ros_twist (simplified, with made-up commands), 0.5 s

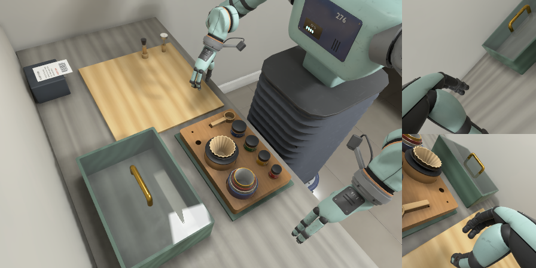R 393 -158 885, 0 3 -100, 95 31 1, 35, tips 13 15 104, 20 63 105, 5 63 105. L 480 382 1000, 0 0 -100, -100 0 0, 81, tips 13 10 103, 18 -89 104, 3 -89 105. Base. Camera 815 417 1529, -37 -49 -79, -85 53 8

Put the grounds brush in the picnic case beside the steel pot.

right_twist: {linear: {x: 0.037, y: -0.224, z: 0.015}, angular: {x: -0.01, y: 0.01, z: -0.30}}
right_gripper: {position: 0.036}
right_thumb: {thumb_x: 0.000, thumb_y: 0.000, thumb_z: 0.000}
right_index: {index_x: 0.000, index_y: 0.000, index_z: 0.000}
right_middle: {middle_x: 0.000, middle_y: 0.000, middle_z: 0.000}
left_twist: {linear: {x: 0.000, y: -0.001, z: 0.000}, angular: {x: 0.00, y: 0.00, z: 0.00}}
left_gripper: {position: 0.081}
left_thumb: {thumb_x: 0.000, thumb_y: 0.000, thumb_z: 0.000}
left_index: {index_x: 0.000, index_y: 0.000, index_z: 0.000}
left_middle: {middle_x: 0.000, middle_y: 0.000, middle_z: 0.000}
cmd_vel: {linear: {x: 0.000, y: 0.000}, angular: {z: 0.000}}
